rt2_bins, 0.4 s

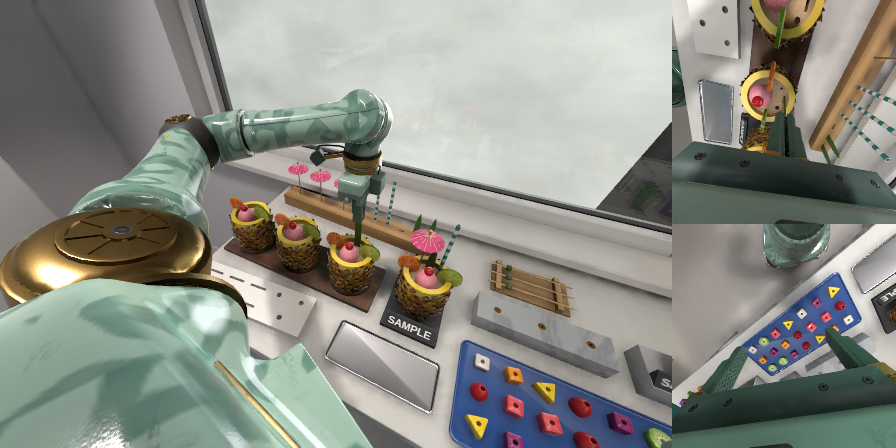R 375 -165 251, 0 1 -100, 0 100 1, 110. L 412 369 201, 2 -1 -100, 91 43 1, 2. Base. Head 52 42. Camera 108 65 569, 46 58 -68, 78 -62 0

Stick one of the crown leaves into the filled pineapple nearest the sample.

0 128 128 128 128 128 128 0 128 128 105 128 128 128 255 128 128 128 128 128
